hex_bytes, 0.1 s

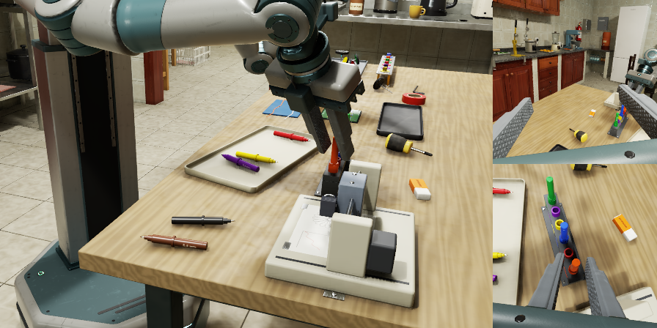R 149 266 719, 37 83 41, 74 0 -67, 32. L 290 50 1196, 25 7 -97, -95 -19 -26, 128. Camera 348, 1 38 92, 100 -3 0

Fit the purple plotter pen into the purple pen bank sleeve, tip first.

800800800800800800C07800800800800800800000
